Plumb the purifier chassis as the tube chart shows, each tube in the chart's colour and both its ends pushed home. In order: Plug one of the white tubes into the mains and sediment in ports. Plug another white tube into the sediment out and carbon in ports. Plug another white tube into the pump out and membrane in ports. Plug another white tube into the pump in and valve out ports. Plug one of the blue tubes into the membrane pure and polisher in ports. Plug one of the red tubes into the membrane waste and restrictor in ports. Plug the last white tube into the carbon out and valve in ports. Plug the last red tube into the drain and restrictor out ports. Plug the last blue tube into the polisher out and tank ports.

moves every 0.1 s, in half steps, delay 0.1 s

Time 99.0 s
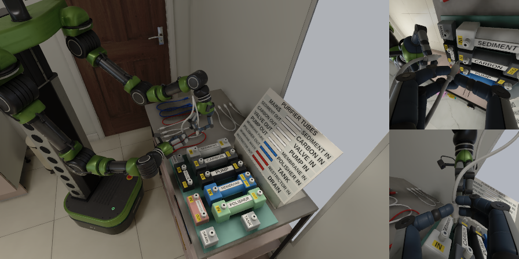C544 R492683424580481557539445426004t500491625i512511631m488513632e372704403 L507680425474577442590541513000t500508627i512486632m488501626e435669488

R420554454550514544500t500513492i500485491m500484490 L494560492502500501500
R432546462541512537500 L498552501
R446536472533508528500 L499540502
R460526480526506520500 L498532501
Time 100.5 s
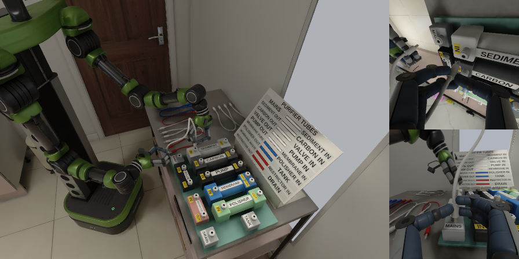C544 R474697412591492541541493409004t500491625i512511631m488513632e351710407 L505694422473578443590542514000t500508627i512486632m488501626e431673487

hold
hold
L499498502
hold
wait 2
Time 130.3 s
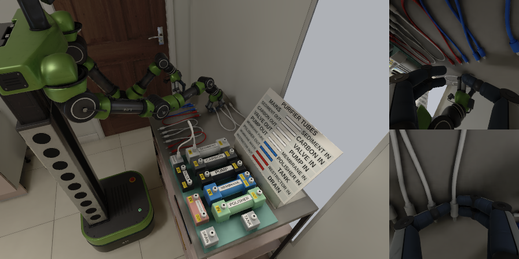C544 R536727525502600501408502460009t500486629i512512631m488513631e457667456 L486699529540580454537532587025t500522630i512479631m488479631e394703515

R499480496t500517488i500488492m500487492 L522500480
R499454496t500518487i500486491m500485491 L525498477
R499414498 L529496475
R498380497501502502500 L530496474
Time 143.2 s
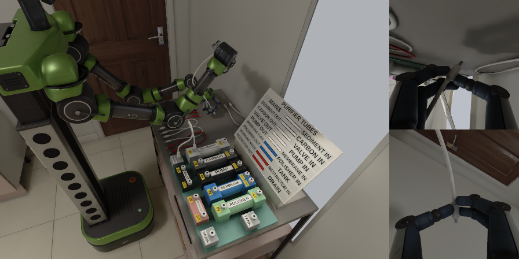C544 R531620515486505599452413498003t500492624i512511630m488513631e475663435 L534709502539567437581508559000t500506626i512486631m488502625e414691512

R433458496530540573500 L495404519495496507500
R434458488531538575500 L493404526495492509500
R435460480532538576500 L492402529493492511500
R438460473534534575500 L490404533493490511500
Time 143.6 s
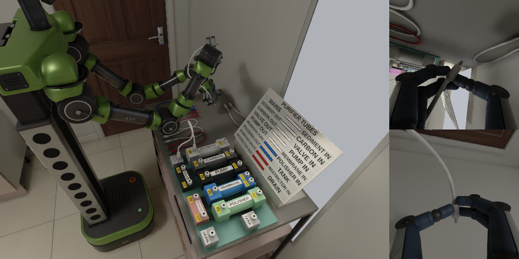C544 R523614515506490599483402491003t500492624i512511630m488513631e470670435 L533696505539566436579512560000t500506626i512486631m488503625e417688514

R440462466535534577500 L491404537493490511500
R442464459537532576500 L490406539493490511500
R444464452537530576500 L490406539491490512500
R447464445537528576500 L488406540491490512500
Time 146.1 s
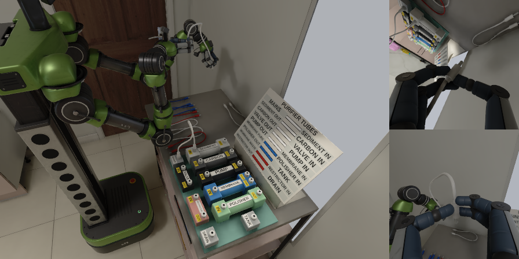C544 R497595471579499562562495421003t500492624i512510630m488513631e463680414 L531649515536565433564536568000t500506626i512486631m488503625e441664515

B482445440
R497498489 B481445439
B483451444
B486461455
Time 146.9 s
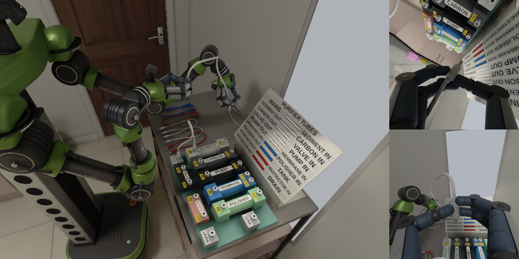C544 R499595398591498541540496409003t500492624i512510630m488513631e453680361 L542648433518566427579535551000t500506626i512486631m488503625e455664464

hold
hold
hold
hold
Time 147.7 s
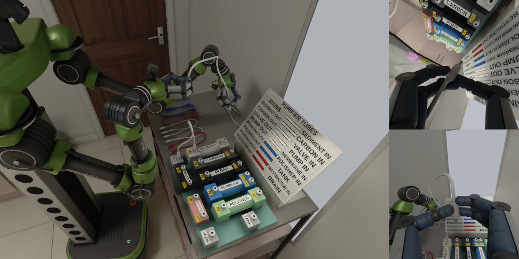C544 R499595400591499541540496409003t500492624i512510630m488513631e453680361 L543648434518566427578535551000t500506626i512486631m488503625e455664464

hold
hold
R503516500499498502500 L497506500500502503500
R513536499496494502500 L498516503501506506500
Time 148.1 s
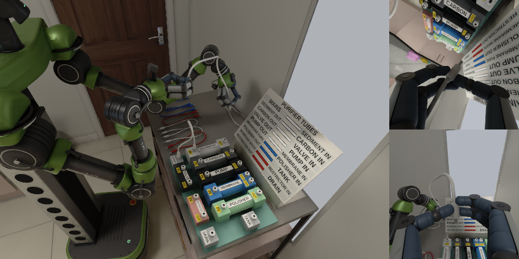C544 R499595400591499541540496409003t500492624i512510630m488513631e453680361 L543648434518566427578535551000t500506626i512486631m488503625e455664464

R526570498494490505500 L499532504501510508500
R534600497491484506500 L500544507502514514500
R538626495491482506500 L501560508503518517500
R539642493491480506500 L500574510503520519500
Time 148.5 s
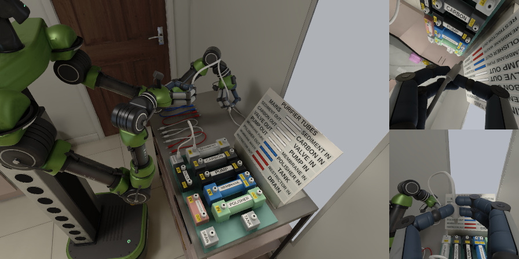C544 R504606400589503546546493411003t500492624i512510630m488513631e444689357 L543653435511567427579539547000t500506626i512486631m488503625e455663465

R536650494493480507500 L499584512502522521500
R533654494494482508500 L499590512502522521500
R526656494495484507500 L498594510503520519500
R519658497497484505500 L497596508503516517500
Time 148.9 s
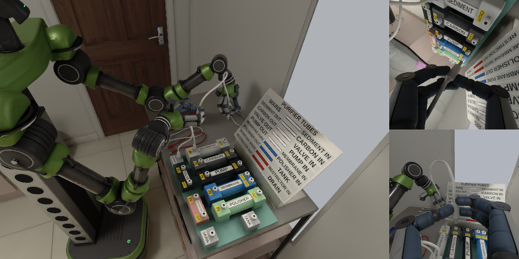C544 R510629399584508554555492417003t500492624i512510630m488513631e429700353 L543666437494568427579547538000t500506626i512486631m488503625e456661466

R510660500499488502500 L495592507502512511500
R500662503502492501500 L497586505
R487662505504498498500 L496576502502504504500
R472658509505504496500 L496566502
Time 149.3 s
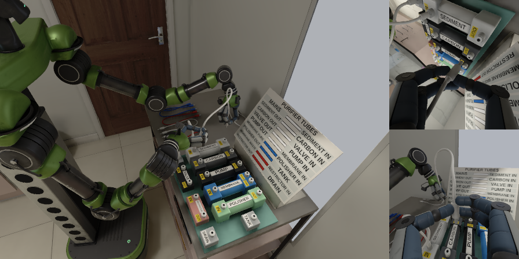C544 R512655399580509560560492421003t500492624i512510630m488513631e411707352 L543681438485568429579552533000t500506626i512486631m488503625e455663467

R458648515509514494500 L497554500
R450634519510522492500 L497546500
R446612518510528492500 L497536500
R448592515509528491500 L497530500
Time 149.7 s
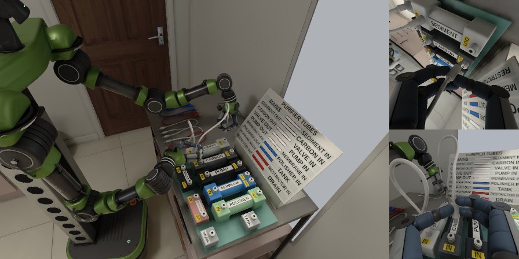C544 R506677401584504554554495416003t500492624i512510630m488513631e387711352 L543690438484569429578552533000t500506626i512486631m488503625e454665466

R456566511507524493500 L498524499
R467546506503518495500 L498518499
R479526502 L498512499
L497508500
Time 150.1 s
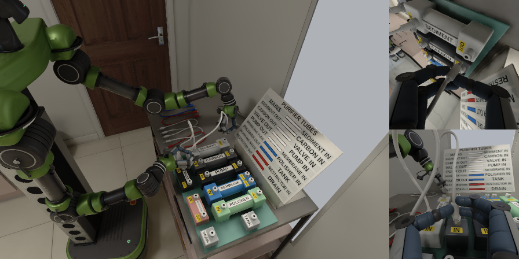C544 R500688403590499543543496410003t500492624i512511630m488513631e374710350 L543694438484569429578552533000t500506626i512486631m488503625e453666466

R494504501501502498500
hold
R497500500
hold
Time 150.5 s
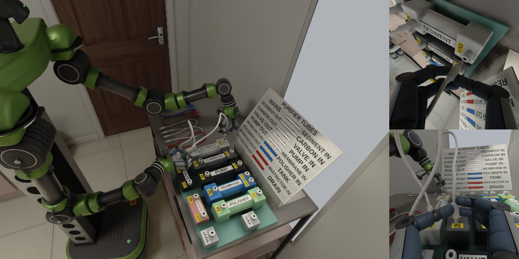C544 R499689403591498542541496409003t500492624i512510630m488513631e373710350 L543695438484569429578552534000t500506626i512486631m488503625e453666466

L498498499
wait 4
L501500496
L501506491503500500500
L501514491
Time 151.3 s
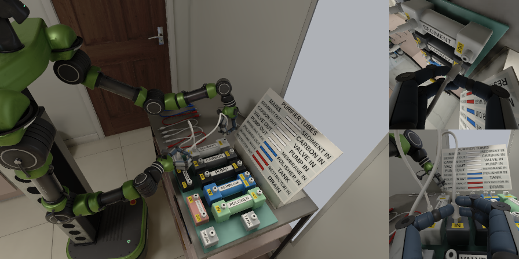C544 R499689403591498542541496409003t500492624i512510630m488513631e373710350 L543695438484569429578552534000t500506626i512486631m488503625e453666466

L499524494
L498528499
L497528500
L497524500
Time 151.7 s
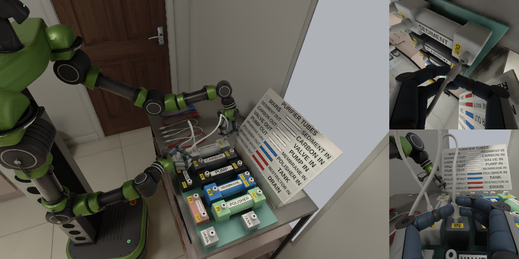C544 R499689403591498542541496409003t500492624i512511630m488513631e373710350 L543699437484570430578552534000t500506626i512486631m488503625e453667466

L497524500
L497518500
R500500500 L496512502
L496506502
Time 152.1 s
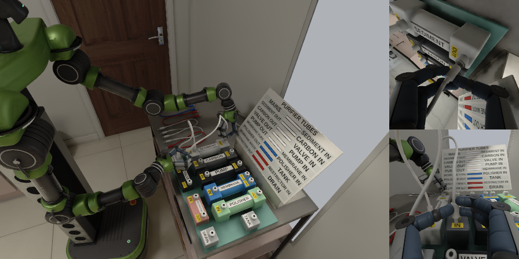C544 R499689403591498542541496409003t500492624i512511630m488513631e373710350 L543701437485570430579551534000t500505625i512485631m488502625e453667465

L496508502
L496510502
L496512502
hold
Lt500483486
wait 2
L496504502t500486489i500522487m500507495
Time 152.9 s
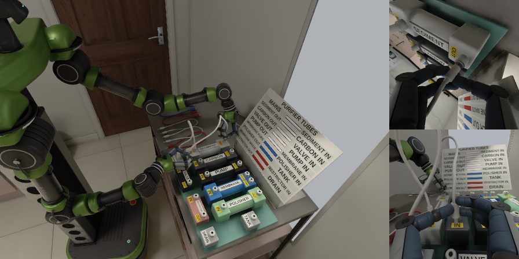C544 R499689403591498542541496409003t500492624i512511630m488513631e373710350 L543701437485570430579551534000t500504624i512485631m488502625e453667465

L497500500t500497497i500512493m500496501
L497498500t500510504i500500498m500483505
L497496500501500498500t500515505i500496499m500481505
L497494500507500497500t500516505i500495499m500480504
L497488500515498493500t500510503i500496500m500485502
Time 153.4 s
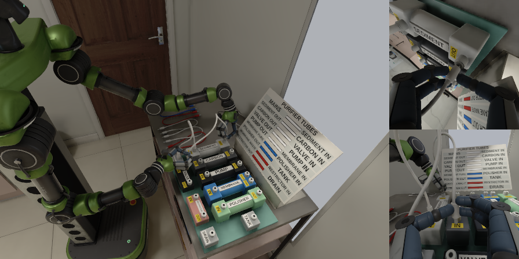C544 R499689403591498542542496409003t500492624i512510630m488513631e373710350 L543701437485571431579551535018t500518629i512482630m488484630e453667465

L495482504532498488500t500503501i500498500m500490501
L491476506551498482500t500499500i500500501
L491470509574498474500i500501500m500498500
L491468506591496471500m500501500
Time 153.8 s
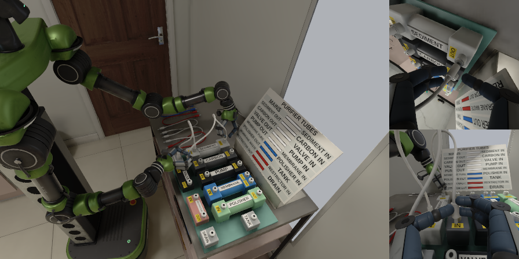C544 R499689403591498542541496409003t500492624i512511630m488513631e373710350 L543698438492585449582535546026t500521630i512480631m488475631e450671460

L492472501599496467500m500502500
L493478500595494469500m500503500
L499484502576496475500m500504500
L507488505550498484500m500504500
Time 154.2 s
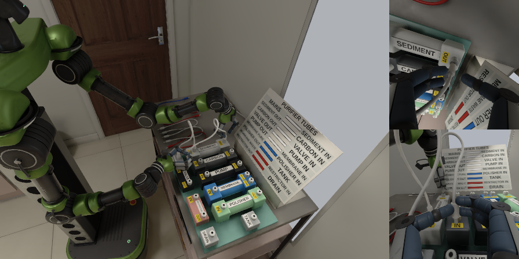C544 R499689403591498542541496409003t500492624i512511630m488513631e373710350 L543695440508600495583496555024t500520630i512481630m488478631e446675448

L515492510m500503500
L520494514512500496500m500502500
L520496517
L519498515
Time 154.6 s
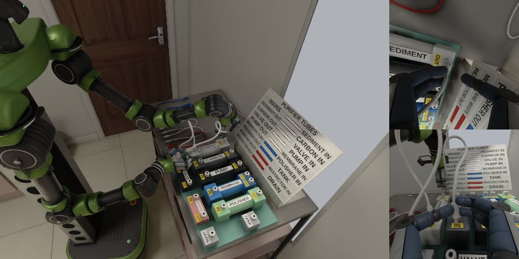C544 R499689403591498542541496409003t500492624i512511630m488513631e373710350 L546694441512599507583487555023t500520630i512481630m488480631e446674445

L512502511m500502499
L507508507m500504499
L502510504m500505498
L499512504
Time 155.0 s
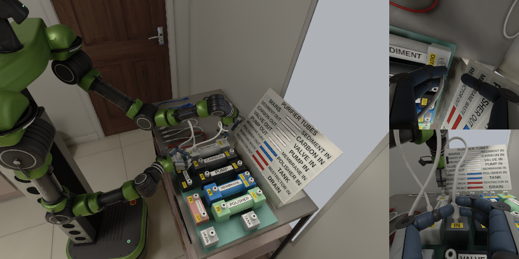C544 R499689403591498542541496409003t500492624i512511630m488513631e373710350 L547695442512599507583486555023t500520630i512481630m488480631e447673446

L498520503m500504499
L498530503
L496534502m500501500
L496538502
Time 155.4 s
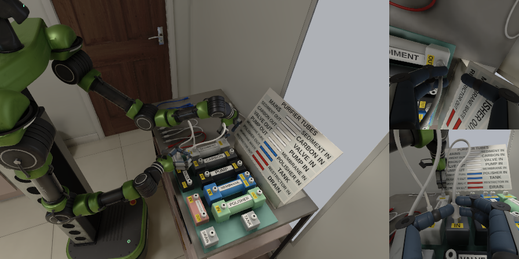C544 R499689403591498542541496409003t500492624i512511630m488513631e373710350 L548697443512599507583486555019t500520630i512483629m488485628e447674446

L497544505i500498502m500498502
L498550506m500496504
Li500495505m500494505
Li500494506m500493507
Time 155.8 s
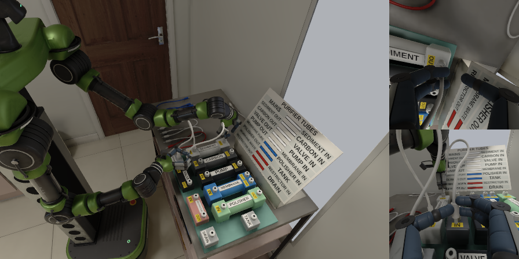C544 R498689402591498542541496409003t500492624i512511630m488513631e373710350 L547698442512599506583486555017t500520630i512485626m488487626e447674446

Li500493507m500492508
Li500492508m500490509
Li500491509m500489510
L498548506i500491509m500488510
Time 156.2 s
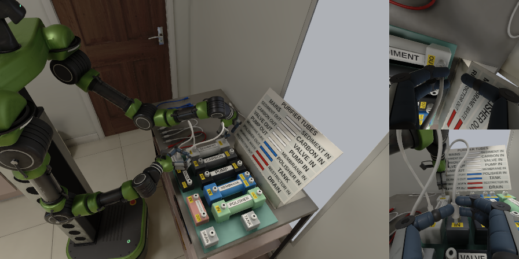C544 R498689403591498542541496409003t500492624i512511630m488513631e373710350 L547698442512599505583487555018t500520630i512484627m488486627e447673446

L498548506i500490509m500487510
Li500490509m500487510
L497548505i500489509m500486510
L497540500m500487509
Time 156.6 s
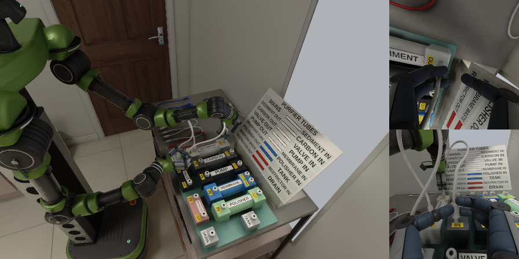C544 R498689403591498542542496409003t500492624i512511630m488513631e373710350 L547699443512599505583487555021t500520630i512481631m488483629e447673447

L496542499m500487508
L496548499m500487508
L496550499m500486508
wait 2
Lm500485509
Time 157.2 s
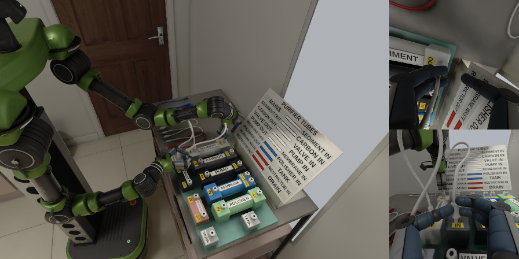C544 R498689403591498542541496409003t500492624i512511630m488513631e373710350 L547699443512599505583487555021t500520630i512481631m488483630e447673447

hold
Li500491505
Lt500501500i500490505m500483509
L496538499t500509500i500480504m500472507
L496524499503500500500t500518506i500467508m500458510
L496512499500500500500t500521515i500455514m500448514
L491504496t500522514i500454512m500450511
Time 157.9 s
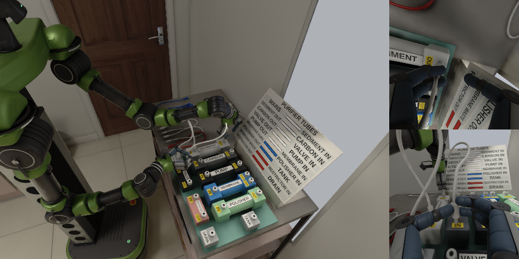C544 R499689403591498542541496409003t500492624i512511630m488513631e373710350 L549697444512599505583487555042t500533634i512472634m488474633e448673447

L481508489t500515508
L470514479i500461499m500452498
L473494486t500504501i500492499m500466494
L478478490i500513502m500488497
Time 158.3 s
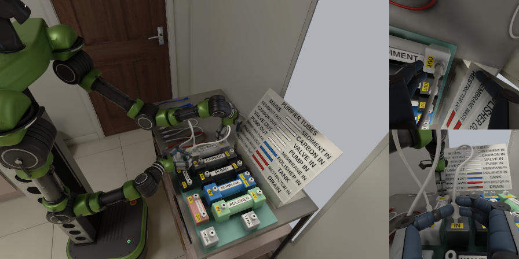C544 R499689403591498541541496409003t500492624i512511630m488513631e373710350 L547698442511599504583488555105t500551645i512429644m488427643e446675446

L481478496t500501500i500519502m500501500
L482480502i500514501m500510503
R498502503501502498500 L483478507500500500500m500515504
R495502504502506497500 L484476513i500503500m500516503
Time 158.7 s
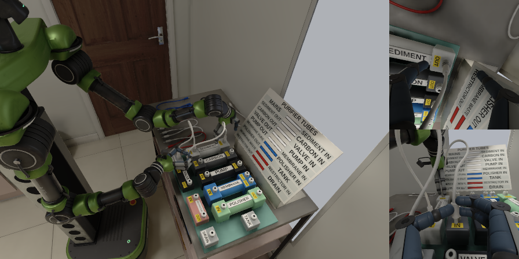C544 R499689403591498542541496409003t500492624i512511630m488513631e373710350 L544695442512599505583487555098t500552645i512447646m488427643e445676446

R490502508503510495500 L485472519m500516502
R489502509507516493500 L485470521m500514501
R500502510511516488500 L487464522m500511501
R519504508513516485500 L491458520
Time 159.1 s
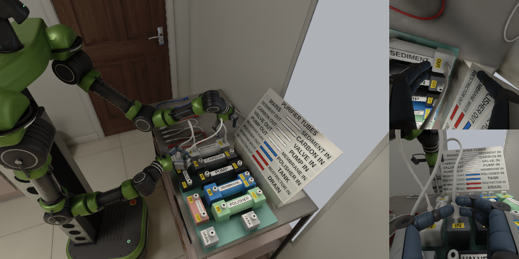C544 R498689404593495536536497407003t500492624i512511630m488513631e370710348 L542691444512599505583487555088t500552645i512449646m488446646e445676447

R537504506512510486500 L494452515m500502501
R549504507508500489500 L496444509m500499500
R550502508503492492500 L497422505m500499500
R549498510500486493500 L496394502
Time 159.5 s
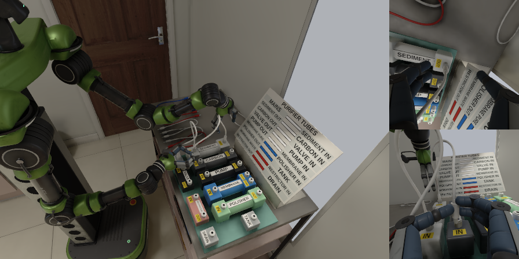C544 R504690405594486532532501405003t500492624i512510630m488513631e375710349 L541683447512599505583487555086t500552645i512449646m488449646e447674448

R541496511498486496500 L497370500
R532498510497486498500 L497358500
R521502508498490499500 L497366500
R514510505 L497382500
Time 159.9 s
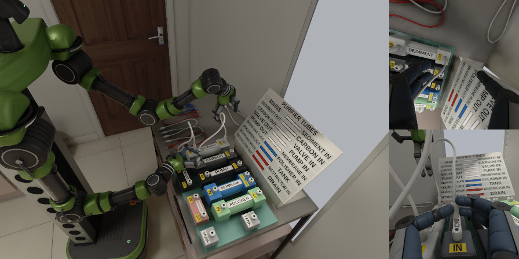C544 R511690407591484539539499408003t500492624i512511630m488513631e383711352 L541664447512599505583487555086t500552645i512449646m488449646e454663447

R506514502500496500500 L497408500
R502514501 L497432500
R499510502 L497458500
L497476500
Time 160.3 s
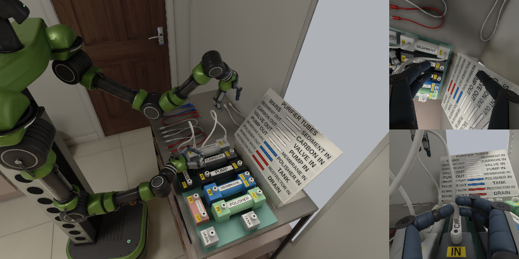C544 R512692407590484541541499409003t500492624i512511630m488513631e385711352 L541650447512599505583487555086t500552645i512449646m488449646e458655446

L497488500
R497502500
hold
R497500500
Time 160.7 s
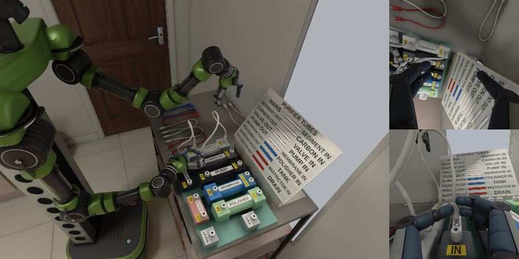C544 R512692407590484541541499409003t500492624i512511630m488513631e385711352 L541648447512599505583487555086t500552645i512449646m488449646e458654446

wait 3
R497500500500500497500
R498508503498500496500
R497512505497500493500
hold
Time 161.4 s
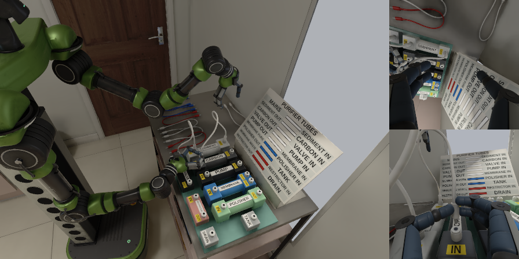C544 R512693407590484541541498409003t500492624i512511630m488513631e385711352 L541648447512599505583487555086t500552645i512449646m488449646e458654446

R498506503
R499506502
R499508502
hold
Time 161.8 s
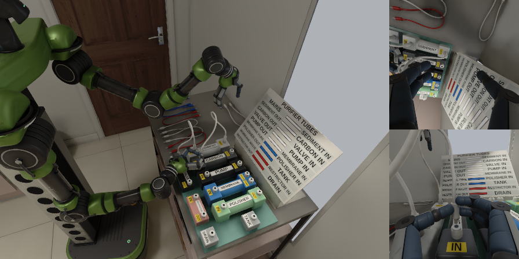C544 R512695408589482541541497409003t500492624i512511630m488513631e385711352 L541648447512599505583487555086t500552645i512449646m488449646e458654446

R497506500
hold
R497504500
R498504499
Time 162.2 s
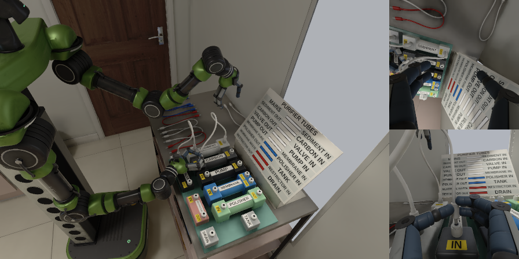C544 R512696408589482541541497409003t500492624i512511630m488513631e384711352 L541648447512599505583487555086t500552645i512449646m488449646e458654446

R498506499
hold
hold
hold
